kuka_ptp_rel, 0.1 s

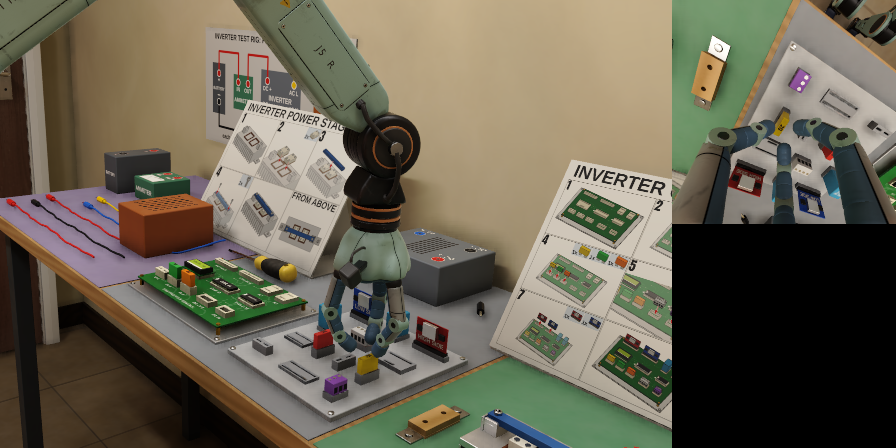R joints 20 36 96 4 40 -112, 477 -180 63, -1 0 -100, 1 100 0, 25, tips 0 -20 147, 18 10 147, -18 10 147. Torso joints 268. Base. Camera -107 -766 451, 64 72 -28, 75 -65 5

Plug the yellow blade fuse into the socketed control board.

PTP_REL {A1 0.02, A2 0.22, A3 -0.12, A4 0.01, A5 -0.10, A6 -0.03}
GRIP(24.7)
